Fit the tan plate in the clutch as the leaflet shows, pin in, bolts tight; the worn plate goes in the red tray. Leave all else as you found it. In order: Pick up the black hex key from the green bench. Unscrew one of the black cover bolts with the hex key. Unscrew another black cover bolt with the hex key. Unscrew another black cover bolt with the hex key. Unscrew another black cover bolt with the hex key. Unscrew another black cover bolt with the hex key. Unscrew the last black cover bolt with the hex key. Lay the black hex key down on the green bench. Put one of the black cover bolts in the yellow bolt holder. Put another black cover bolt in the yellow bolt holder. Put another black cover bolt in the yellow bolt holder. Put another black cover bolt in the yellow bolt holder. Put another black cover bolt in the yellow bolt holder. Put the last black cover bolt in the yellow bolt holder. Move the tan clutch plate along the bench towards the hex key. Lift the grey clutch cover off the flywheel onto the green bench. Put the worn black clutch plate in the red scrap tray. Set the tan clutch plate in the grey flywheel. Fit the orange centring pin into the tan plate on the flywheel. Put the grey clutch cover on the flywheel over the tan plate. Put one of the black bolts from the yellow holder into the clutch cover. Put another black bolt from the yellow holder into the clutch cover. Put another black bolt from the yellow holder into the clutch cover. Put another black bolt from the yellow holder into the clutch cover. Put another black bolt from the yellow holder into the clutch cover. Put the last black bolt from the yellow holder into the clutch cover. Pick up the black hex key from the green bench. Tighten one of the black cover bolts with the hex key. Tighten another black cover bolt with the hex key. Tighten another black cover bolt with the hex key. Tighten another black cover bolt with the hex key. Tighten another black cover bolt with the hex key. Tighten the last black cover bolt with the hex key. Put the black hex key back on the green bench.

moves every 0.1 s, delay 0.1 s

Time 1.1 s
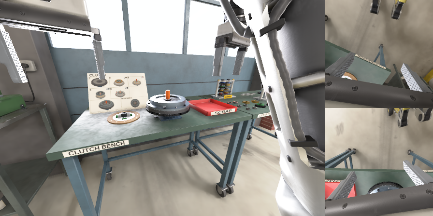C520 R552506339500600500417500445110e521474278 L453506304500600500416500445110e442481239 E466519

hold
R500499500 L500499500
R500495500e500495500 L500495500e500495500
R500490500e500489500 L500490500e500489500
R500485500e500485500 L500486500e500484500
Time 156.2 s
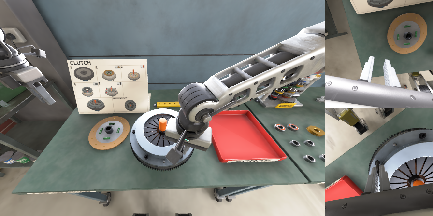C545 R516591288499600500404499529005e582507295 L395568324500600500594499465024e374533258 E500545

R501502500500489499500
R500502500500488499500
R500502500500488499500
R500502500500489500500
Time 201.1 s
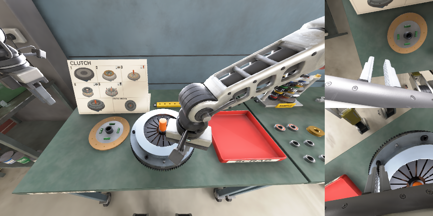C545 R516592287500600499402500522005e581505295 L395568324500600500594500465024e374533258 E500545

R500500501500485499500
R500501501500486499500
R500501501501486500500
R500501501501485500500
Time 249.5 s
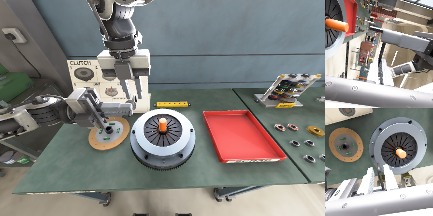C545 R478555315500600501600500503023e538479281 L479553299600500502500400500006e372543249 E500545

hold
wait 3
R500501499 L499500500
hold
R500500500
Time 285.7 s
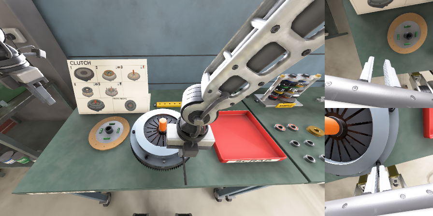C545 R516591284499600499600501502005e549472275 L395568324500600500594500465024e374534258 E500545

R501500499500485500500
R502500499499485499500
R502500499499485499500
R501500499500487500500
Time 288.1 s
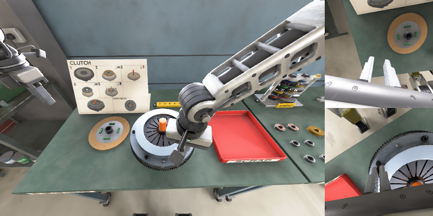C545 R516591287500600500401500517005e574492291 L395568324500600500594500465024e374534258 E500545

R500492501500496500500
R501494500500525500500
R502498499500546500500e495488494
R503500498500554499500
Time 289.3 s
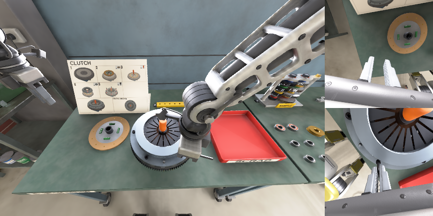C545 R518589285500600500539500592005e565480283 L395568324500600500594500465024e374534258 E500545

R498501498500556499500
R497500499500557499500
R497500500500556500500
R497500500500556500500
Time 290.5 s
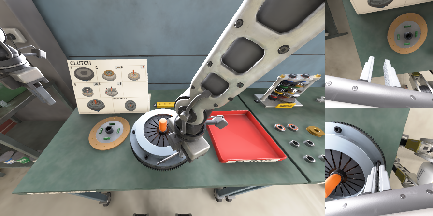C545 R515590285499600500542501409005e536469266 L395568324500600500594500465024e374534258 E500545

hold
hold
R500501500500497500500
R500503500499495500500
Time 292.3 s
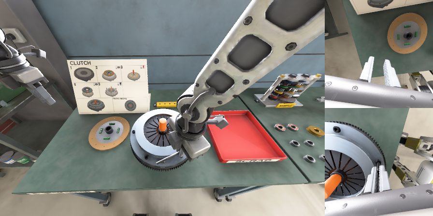C545 R514590285497600499542500409005e540469268 L395568323500600500594500465024e374534258 E500545

R499501500
R499503500500499500500
R500502499500494500500
R501502499500488500500
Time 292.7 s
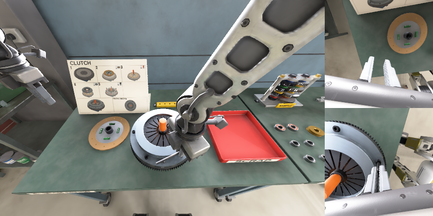C545 R514590285497600499543500410005e539469268 L395568324500600500594500465024e374534258 E500545

R501502499499486500500
R501502499499485500500
R501502499500485500500
R501502498500485500500
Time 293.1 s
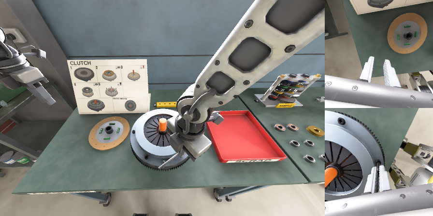C545 R514590285497600498561500421005e541470270 L395568324500600500594500465024e374534258 E500545

R501502498500485500500
R501502499499485500500
R501502499499485499500
R501502499499485499500
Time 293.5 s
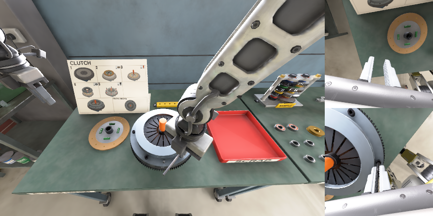C545 R515590285498600498577500436005e543470271 L395568324500600500594500465024e374534258 E500545

R501502499500485500500
R502502499500485500500
R502502499500485500500
R502502499499485500500
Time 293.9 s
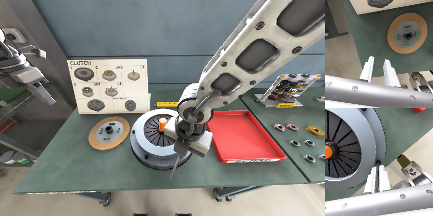C545 R515590285499600498589500455005e546471273 L395568324500600500594500465024e374534258 E500545

R502502499499485500500
R502502499500485500500
R502502499500485499500
R502502499499485499500
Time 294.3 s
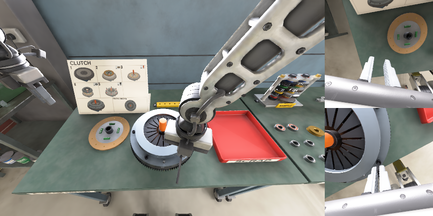C545 R515590284499600498597501476005e548472274 L395568324500600500594500465024e374534258 E500545

R501502499499489499500
R501502499500493500500
R501502499500495500500
R501502499499495500500
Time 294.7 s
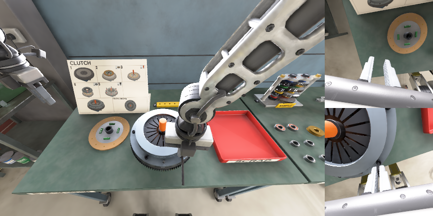C545 R516590284500600498600500491005e549472275 L395568324500600500594500465024e374534258 E500545

R501502499499495500500
R502502499500494500500
R502502499500491499500
R502503500499487499500
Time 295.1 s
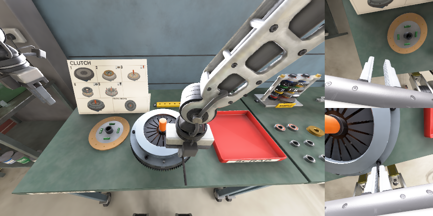C545 R516590284499600498600501500005e550473276 L395568324500600500594500465024e374534258 E500545

R502503500499485500500
R502503500500485500500
R502503500500485499500
R502503500500487499500e505505507
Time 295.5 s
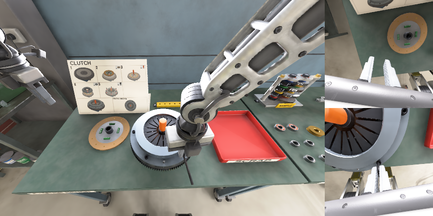C545 R516590284500600498598500521005e553474278 L395568324500600500594500465024e374534258 E500545

R502503500500495500500
R501504500499504500500
hold
R501504500500502499500
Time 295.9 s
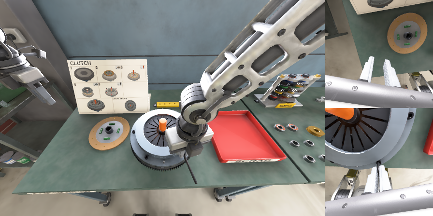C545 R516590284500600497596501526005e555475279 L395568324500600500594500465024e374535258 E500545

hold
hold
R501499499
R501496499
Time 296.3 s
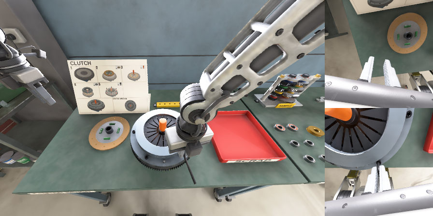C545 R516590284501600498597500525005e554475278 L395568324500600500594500465024e374535258 E500545

R500497500501502500500
R500500501503504501500
R500501501502504501500
R500501500
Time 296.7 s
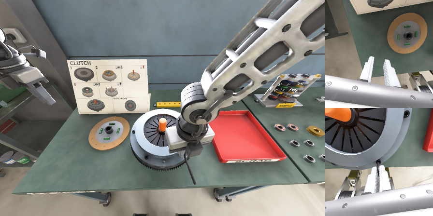C545 R516590284500600500598500521005e553473276 L395568324500600500594500465024e374534258 E500545

R500501500500500500500
R500500500
hold
hold
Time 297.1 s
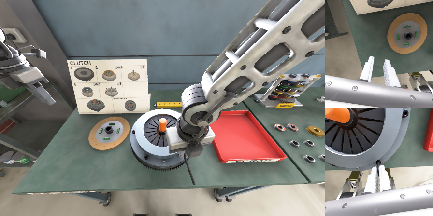C545 R516590284500600500598500521005e553473276 L395568324500600500594500465024e374534258 E500545

R500500501
R500501501
R500502501500499500500
R500502500500494500500
R501502500500488500500
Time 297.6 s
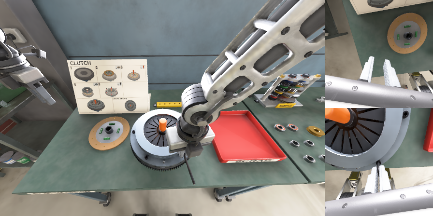C545 R516590285500600500597500522005e553474277 L395568324500600500594500465024e374535258 E500545

R501501500500486500500
R501501500500485500500
R501501500500485500500
R501501500500485500500
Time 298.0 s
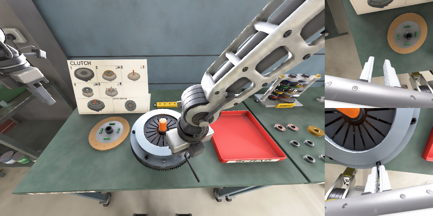C545 R517590285500600501590500543005e555475278 L395568324500600500594500465024e374534258 E500545

R501501500500485499500
R501501500500485500500
R500501500499485500500
R500501500499485500500
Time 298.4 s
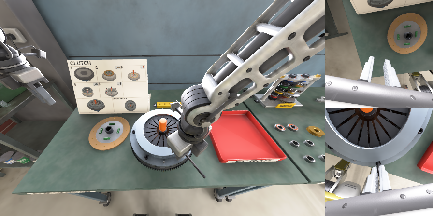C545 R517590285500600501578500562005e558476280 L395568324500600500594500465024e374535258 E500545

R500501501500486500500
R501501501500486500500
R501502500500485500500
R500502500500485500500
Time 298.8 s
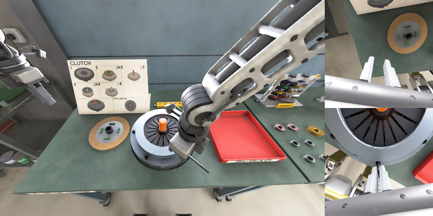C545 R517590285500600501563499578005e561478282 L395568324500600500594500465024e374534258 E500545

R500502500500485500500
R500502501499485500500
R500502501499485500500
R500502501500485501500
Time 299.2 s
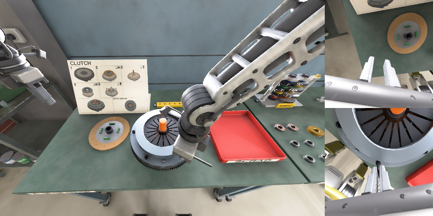C545 R517590285500600500544499590005e563480284 L395568324500600500594500465024e374534258 E500545

R500502501500485501500
R500502500499485500500
R500502501499485500500
R499502501500485500500
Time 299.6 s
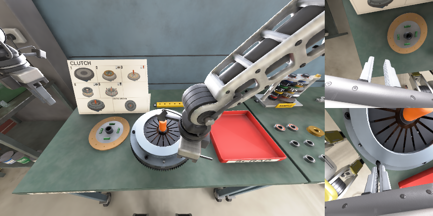C545 R518590286500600501525500597005e566482285 L395568324500600500594500465024e374535258 E500545

R500502500500485500500
R500502500500485500500e501503502
R499502500499485500500
R499502500499487500500
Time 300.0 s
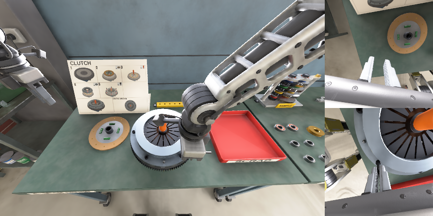C545 R518590286500600501500499600005e568484286 L395568324500600500594500465024e374535258 E500545

R500503500500496500500
R500503500500504500500
hold
R500503500500502500500
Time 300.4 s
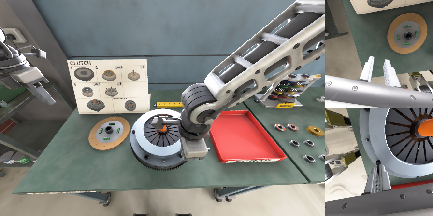C545 R518591286500600500495500600005e568484286 L395568324500600500594500465024e374534258 E500545

hold
hold
R500498500
R500495500
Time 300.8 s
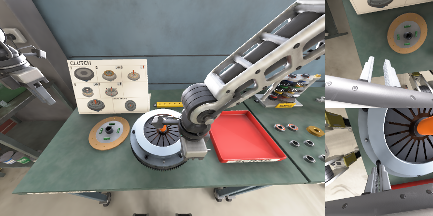C545 R518591286500600500497500600005e568484286 L395568324500600500594500465024e374535258 E500545

R500497500500502500500
R500501500500505500500
hold
hold
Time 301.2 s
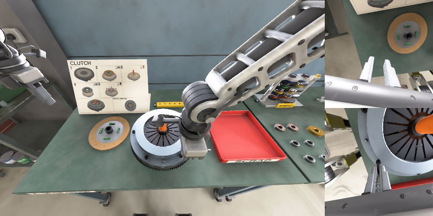C545 R518590286500600500501500600005e568483285 L395568324500600500594500465024e374534258 E500545

hold
R500501499
R500502499500499500500
R500502500500494500500
R500502501500488500500
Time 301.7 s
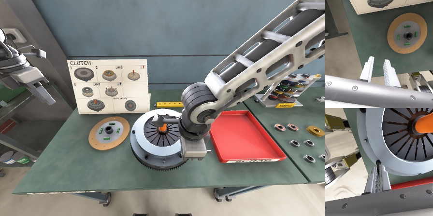C545 R518590286500600500501500600005e568483286 L395568324500600500594500465024e374534258 E500545

R500501501500486500500
R500501501500486500500
R500501500500489500500e501501501
R500501500499493500500
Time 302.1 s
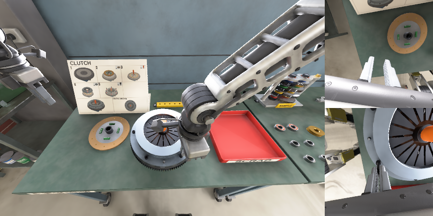C545 R518591286500600501479499598005e569485287 L395568324500600500594500465024e374534258 E500545

R500500500500501500500
hold
hold
hold
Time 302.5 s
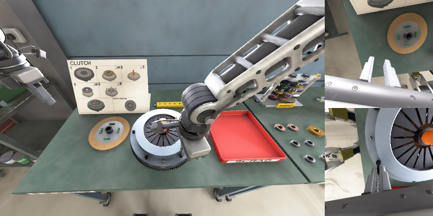C545 R518591286500600501478499598005e569485287 L395568324500600500594500465024e374534258 E500545

hold
R500501500500502500500
R500501500499504500500
R500501500499501500500
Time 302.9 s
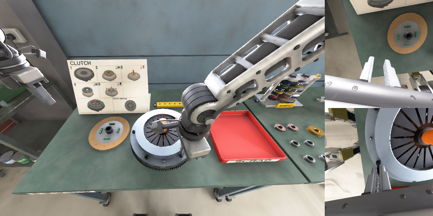C545 R518591286500600500480500598005e569485287 L395568324500600500594500465024e374534258 E500545

R500501500500498500500
hold
R500500500500499500500
hold
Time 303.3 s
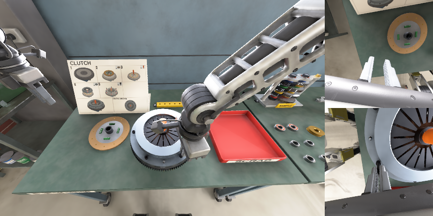C545 R518591286500600500479500598005e569486287 L395568324500600500594500465024e374534258 E500545

hold
R500501501500482500500
R499500502500467500500
R499496501500478500500
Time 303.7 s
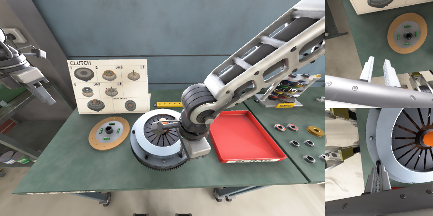C545 R518591286500600500462500592005e571488288 L395568324500600500594500465024e374534258 E500545

R500492500500499500500
R500494499500524500500
R501498498500543500500e490487492
R501501497500551499500
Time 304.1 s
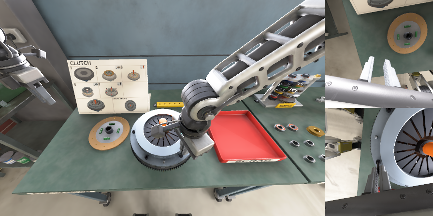C545 R517589287500600500465500594005e572487287 L395568324500600500594500465024e374535258 E500545

R500501497500553499500
R499500498500553500500
R499500498501553500500e480484487
R499501498500553500500
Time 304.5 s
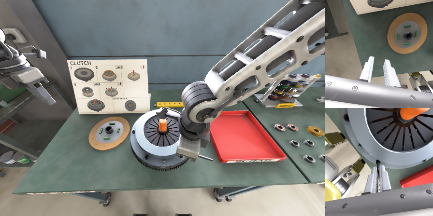C545 R517589285500600500551500586005e563478282 L395568324500600500594500465024e374535258 E500545

R498500498500553500500
R497500499500553499500
R498501499500553499500
R497500500500553500500
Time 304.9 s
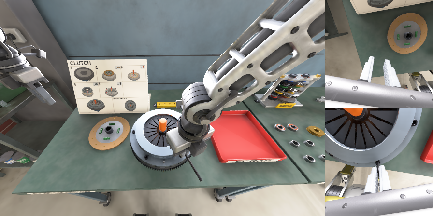C545 R517589285500600500594500533005e555474278 L395568324500600500594500465024e374534258 E500545

R497500500500553500500
R498500501501552500500
R498500502501552500500
R498501502500553500500
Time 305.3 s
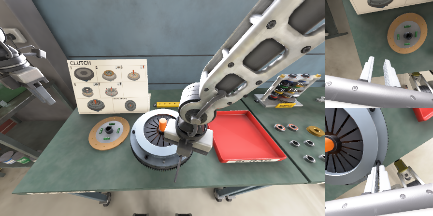C545 R515590285500600500589500455005e545470271 L395568324500600500594500465024e374534258 E500545

R498501502500549500500
R499500501500530500500
R500500501500510500500
R500500500
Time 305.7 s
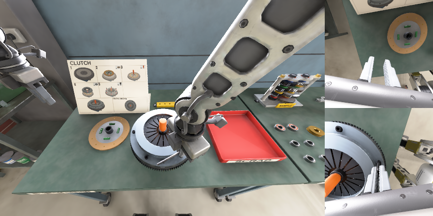C545 R515590285500600500541500409005e538469267 L395568324500600500594500465024e374534258 E500545

hold
hold
hold
R500501500500499500500
R500502500500496500500
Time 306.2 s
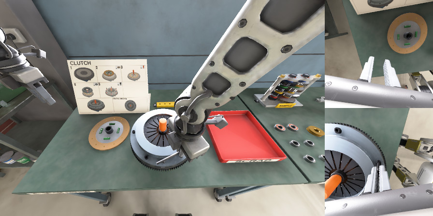C545 R515590285500600500542500409005e537469267 L395568324500600500594500465024e374534258 E500545

R501503500499494500500
R501503500499494500500
R500500500500501500500
hold
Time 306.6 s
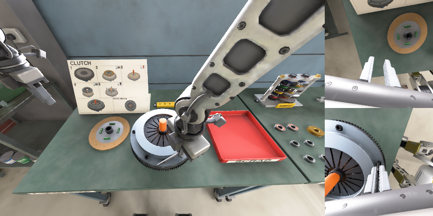C545 R515590285500600500548500412005e538469268 L395568324500600500594500465024e374535258 E500545

hold
hold
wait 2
R500497500
R500495499
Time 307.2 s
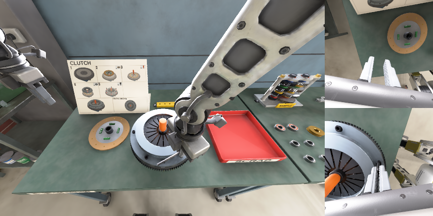C545 R515590285500600500545500411005e538469267 L395568324500600500594500465024e374534258 E500545

R500498499500502501500
R499502500500504501500
R499503500499503500500
hold
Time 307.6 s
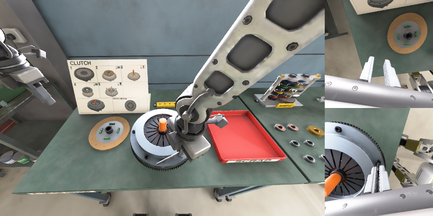C545 R514590285499600500542500409005e538469267 L395568324500600500594500465024e374534258 E500545

hold
hold
R500500501501500500500
R500501501501499500500
R500502500501494500500
